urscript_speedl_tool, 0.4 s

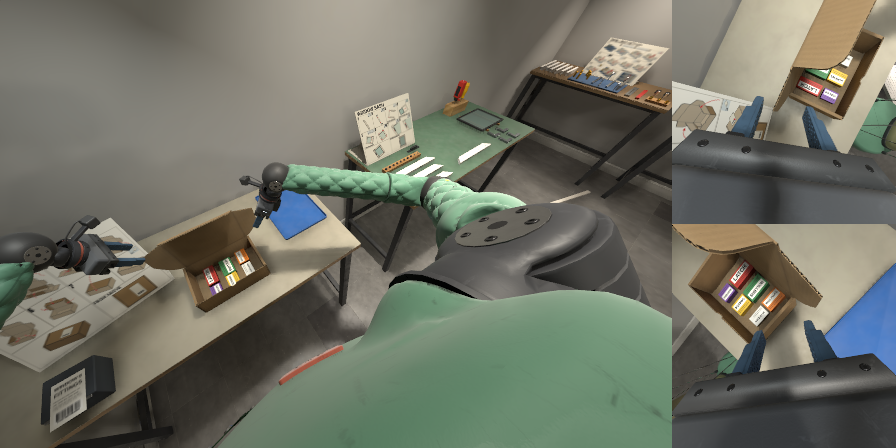R -277 624 514, -50 87 -4, -2 4 100, 54. L -596 577 336, 19 85 49, 77 18 -61, 56. Base. Camera 845, 0 79 62, 100 0 0

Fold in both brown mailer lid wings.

speedl(in_tool([0.085, 0.113, 0.067, 0.34, 0.18, -0.71]), a=5) # right
rq_move(129) # right
speedl(in_tool([-0.039, -0.023, 0.132, -0.31, 0.19, -0.21]), a=5) # left
rq_move(126) # left
set_base([0.000, 0.000, 0.000])
